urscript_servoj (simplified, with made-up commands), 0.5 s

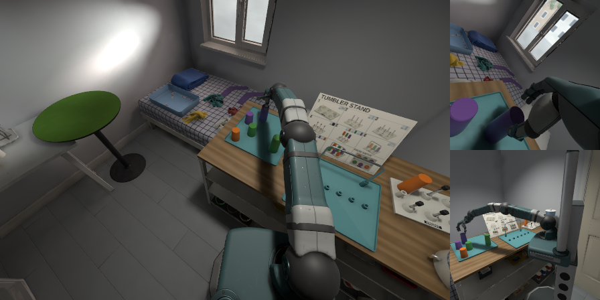R joints -6 69 37 26 0, 884 107 143, 19 3 -98, 98 10 19, 61, tips 16 9 125, 24 84 125, 6 84 126. Torso joints 621. Base. Camera 12 188 765, 60 12 -79, 20 -98 0
servoj([-0.1100, 1.2074, 0.6487, 0.4523, 0.0082])
rq_move(94)
set_thumb([0.016, 0.009, 0.125])
set_index([0.024, 0.084, 0.125])
set_middle([0.006, 0.084, 0.126])
set_torso([0.621])
set_base([0.000, 0.000, 0.0000])

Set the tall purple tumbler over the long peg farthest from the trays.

servoj([-0.1018, 1.3092, 0.5560, 0.4371, 0.0036])
set_index([0.024, 0.085, 0.125])
set_base([0.000, 0.000, -0.0005])
